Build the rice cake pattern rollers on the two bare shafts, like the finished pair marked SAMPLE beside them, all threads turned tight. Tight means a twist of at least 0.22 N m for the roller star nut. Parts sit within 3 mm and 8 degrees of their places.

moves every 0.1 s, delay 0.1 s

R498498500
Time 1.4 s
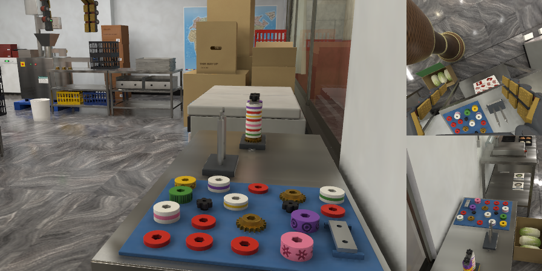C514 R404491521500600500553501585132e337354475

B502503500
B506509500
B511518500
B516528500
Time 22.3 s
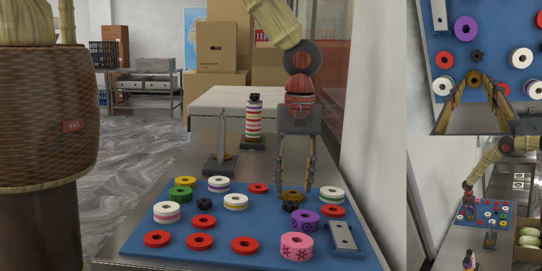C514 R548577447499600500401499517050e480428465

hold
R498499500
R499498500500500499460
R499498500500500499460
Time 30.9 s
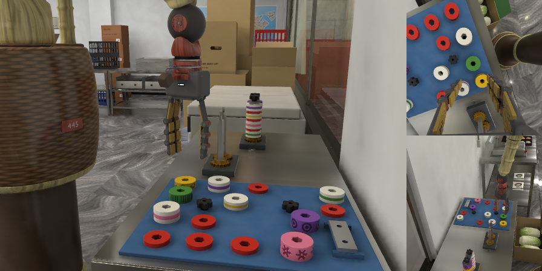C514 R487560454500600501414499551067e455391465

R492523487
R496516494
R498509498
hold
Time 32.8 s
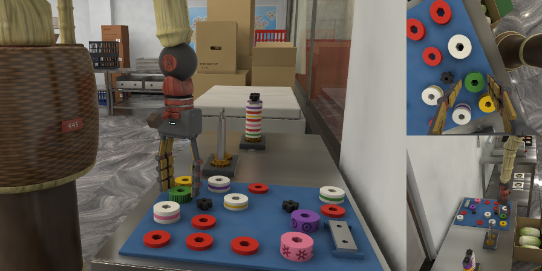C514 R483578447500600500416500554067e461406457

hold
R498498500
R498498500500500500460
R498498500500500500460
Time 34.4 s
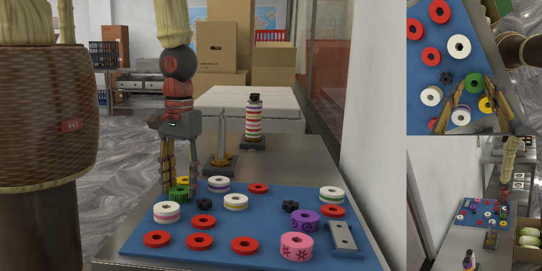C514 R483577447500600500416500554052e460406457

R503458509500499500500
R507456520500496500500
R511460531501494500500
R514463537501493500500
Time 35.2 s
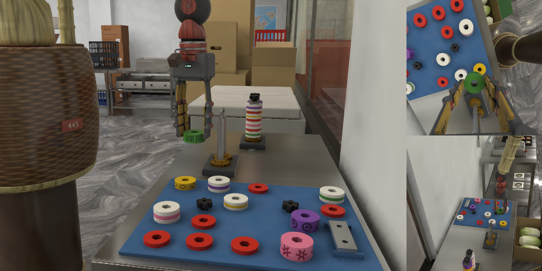C514 R492547468500600499409501542052e450381477

R515470541501492500500
R518477545501492500500
R519484548501493500500
R520492549501493500500
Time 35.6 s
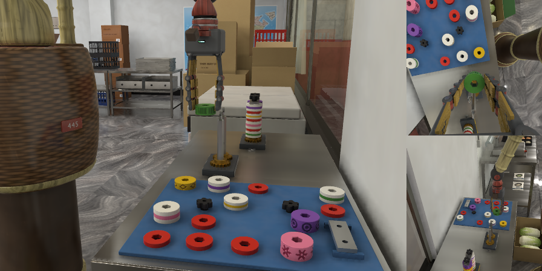C514 R499534485500600499405501532052e446374489

R519499548501493500500
R517501544501493500500
R513501536501494500500
R508500524501496499500
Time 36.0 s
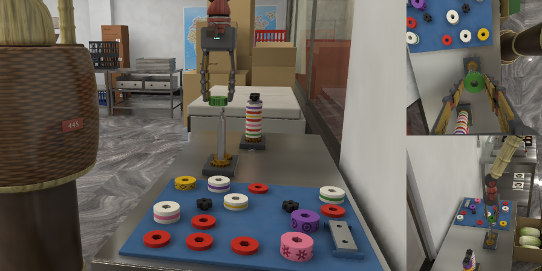C514 R509533508500600499402500521052e450377502

R504499513
R501498505
hold
hold
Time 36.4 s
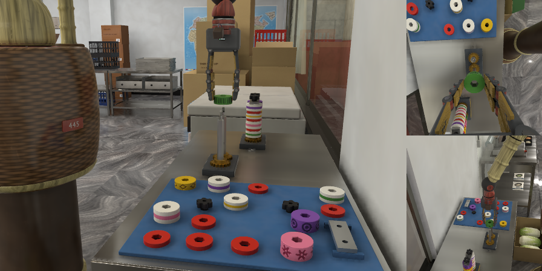C514 R511534513500600500402500519052e451377504

hold
R499505500500499500500
R499511500
R499517500
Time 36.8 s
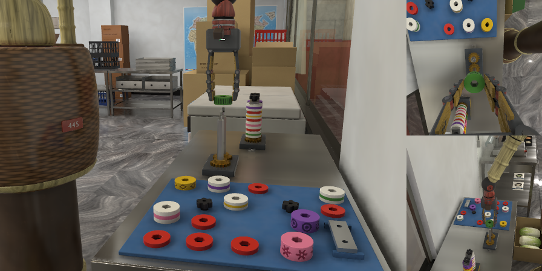C514 R511535513500600500402500518052e452378504

R499519500
R498518499
R498514499
R498519499
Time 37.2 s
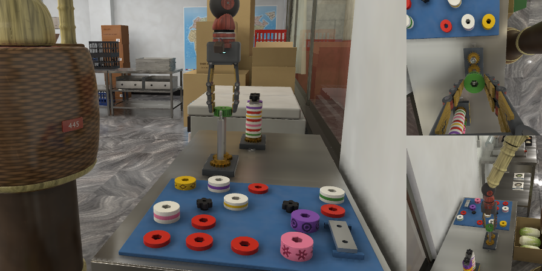C514 R512543513500600500402500518052e456384504

R498528500
R499536500
R499539500
R499537499
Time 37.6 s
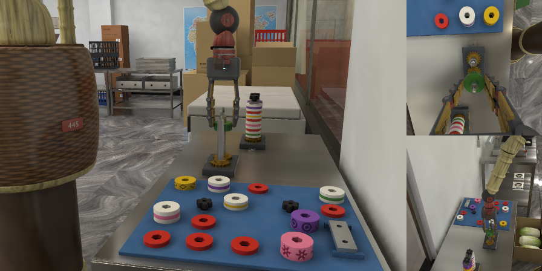C514 R512556513500600500402500518052e463393505

R498532499
R498522500
R498512500
R499503500
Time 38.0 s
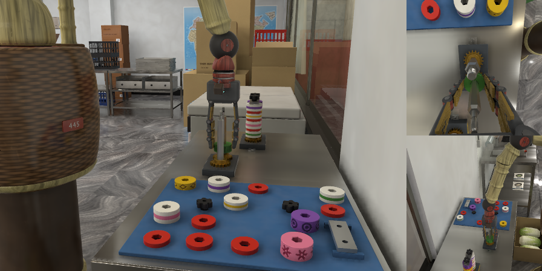C514 R512570513500600500402500518052e469404506

hold
R498499499
hold
R498499499500500500513
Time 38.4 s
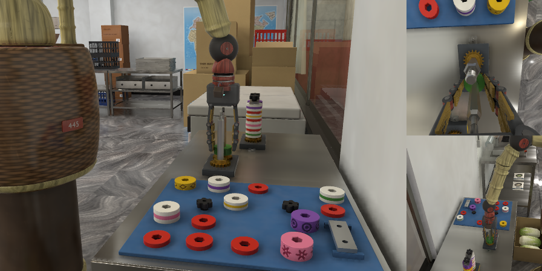C514 R512572513500600500402500518052e469405507

hold
hold
hold
R499499500
hold
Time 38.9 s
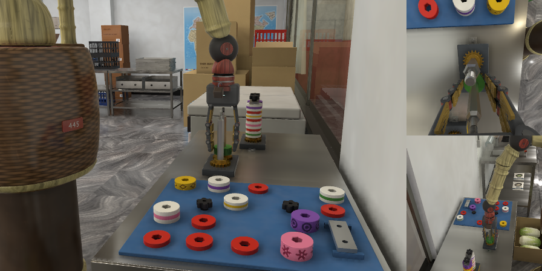C514 R511572513500600500402500518064e469406506

hold
hold
R498497500
R498491499
R499481499
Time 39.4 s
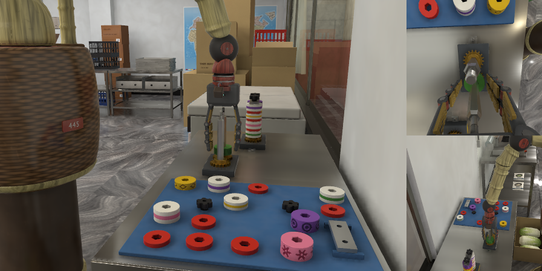C514 R511571513500600500402500518065e469405507

R499466500
R498453500
R498446500
R499445498
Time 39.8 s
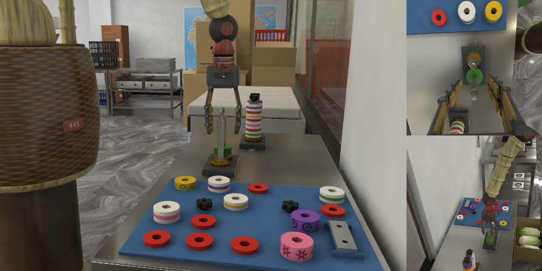C514 R511556513501600500402501518065e463395506

R506448491
R515455482500500501503
R525476471
R533496462
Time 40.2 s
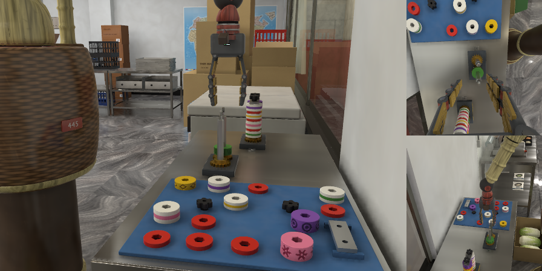C514 R516536508501600500402501518065e454381502

R536510459
R535514460500499500500
R532517461
R531518462
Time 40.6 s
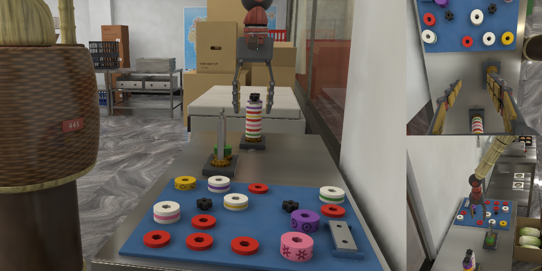C514 R534542488499600501401499517068e466391490

R531519462
R533519461499499498500
R533520461
R533519462
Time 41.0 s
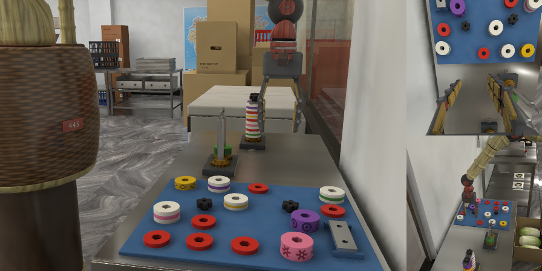C514 R546550474499600501401499516068e473401483

R533520462
R533520462
R531521463499499499500
R529522465
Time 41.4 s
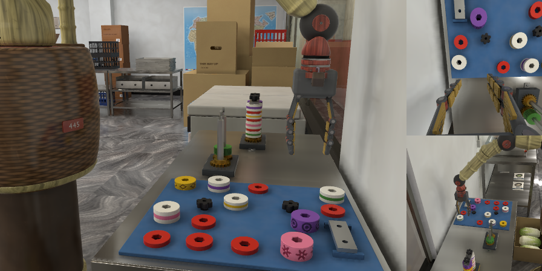C514 R561559457499600501401499516068e481418473

R522524473
R514523482
R507518491
R502512497
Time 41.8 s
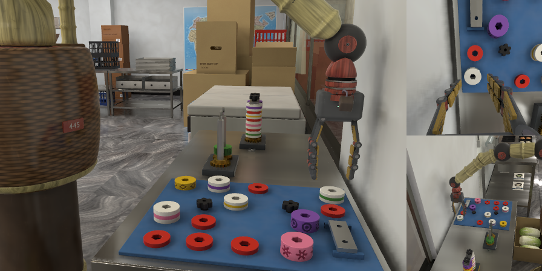C514 R570570446499600500401499515068e486437467

R499505500
hold
hold
hold
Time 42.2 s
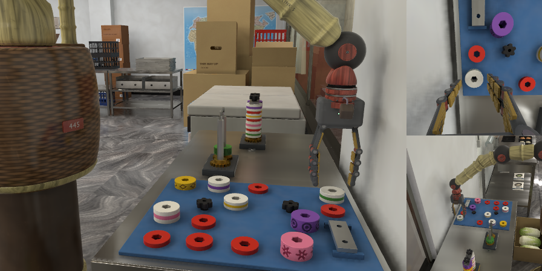C514 R570573446500600500401500515068e486441467

hold
R499501499
R499504499
R498509499
R498512499
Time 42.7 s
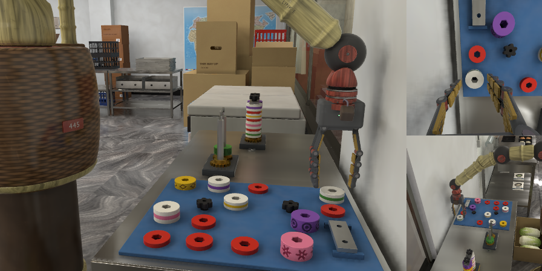C514 R571574446500600500401500515068e486443466

R497510500
R498504500
R498500500
hold
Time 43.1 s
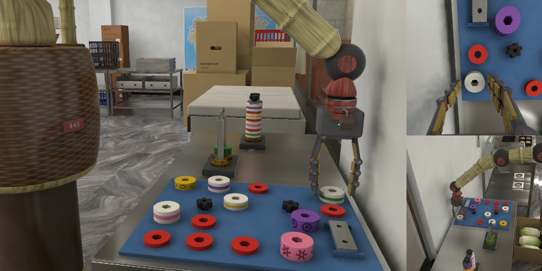C514 R571579446500600500401500515068e487447466

R498497500500501500460
R498497500500501500460
R498498500500500500460
hold
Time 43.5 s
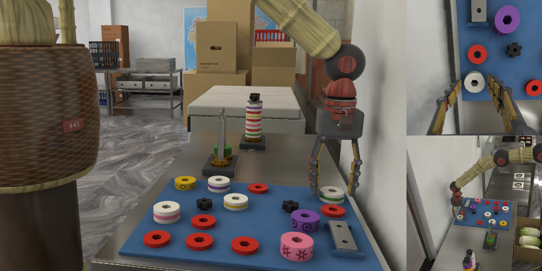C514 R571579446500600500401500516068e487447466

R498498500500500499460
R498497500500500499460
R498497499500500500460
R498498499501500500490
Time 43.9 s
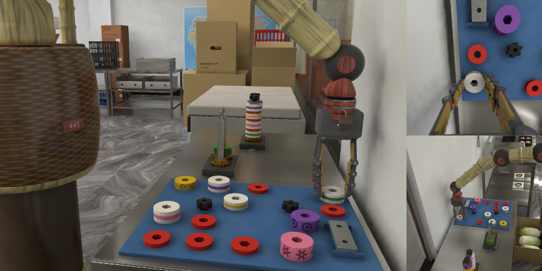C514 R571579446500600500401500516053e487447466

R498498500501500500490
R498498500500500500490
R498496500
R498490500
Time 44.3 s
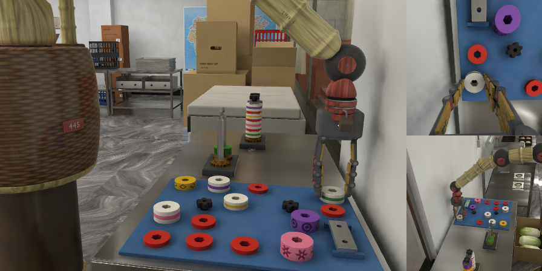C514 R571579446500600500401500516052e487447466

R497481501
R488470508
R479463516
R471462523
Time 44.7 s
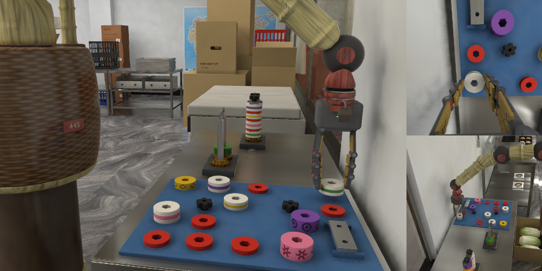C514 R568570448501600500401501516052e484432468

R465466529
R462469531500501501500
R463470531
R463471531
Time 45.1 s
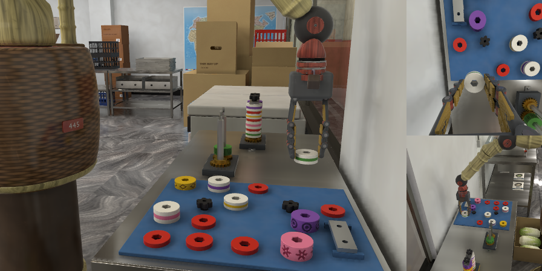C514 R555558459501600500401501517052e479415474

R463470530
R462470531
R462470531
R461471532501501501500
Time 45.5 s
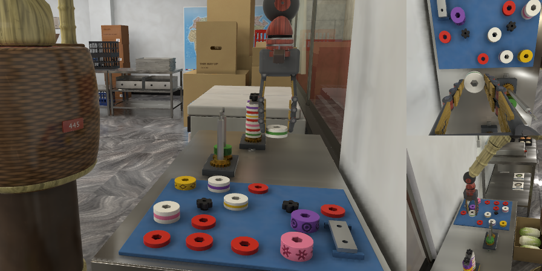C514 R538544474501600500401501517052e466392483

R461473532
R460479533
R459486534
R461493532
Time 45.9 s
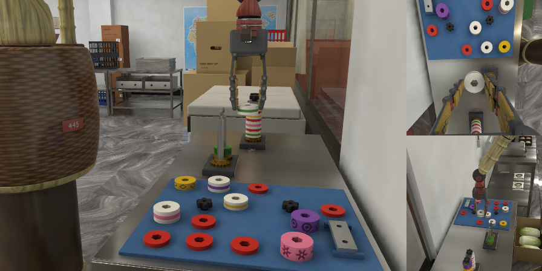C514 R521534488501600500402501518052e454380491

R467498527500501501500
R477500518
R487500510
hold
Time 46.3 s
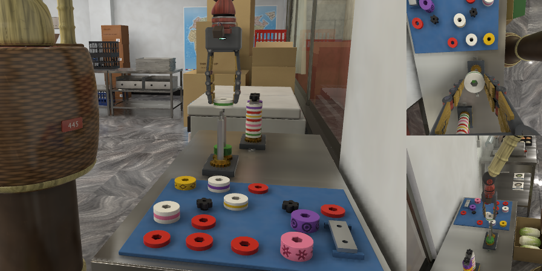C514 R510533498501600499402501519052e450377496

hold
R498498500
hold
hold
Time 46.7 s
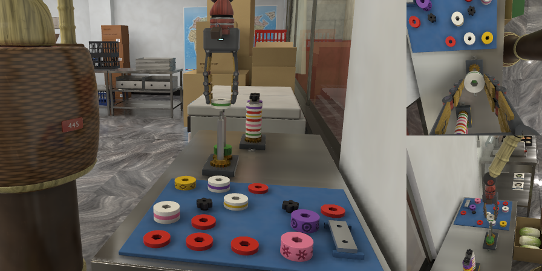C514 R509534499500600500402500519052e450377496

hold
R498498500
hold
hold
R499504500
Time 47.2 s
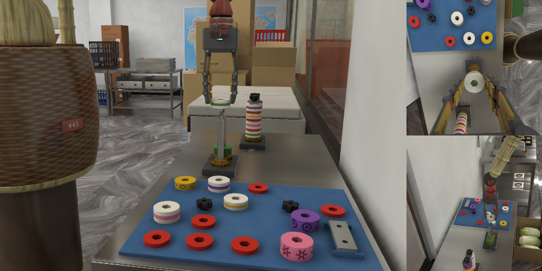C514 R509534500500600500402500519052e450377496

R499510500
R498516500
R499519500
R499517500
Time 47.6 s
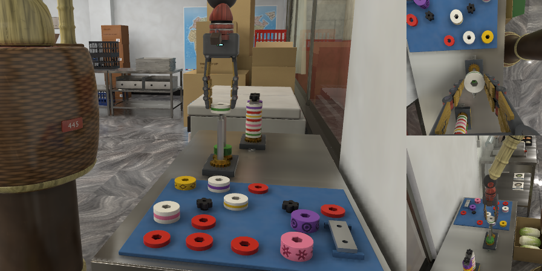C514 R509538500500600500402500519052e452380496

R498514500
R498519499
R498528499
R498536500
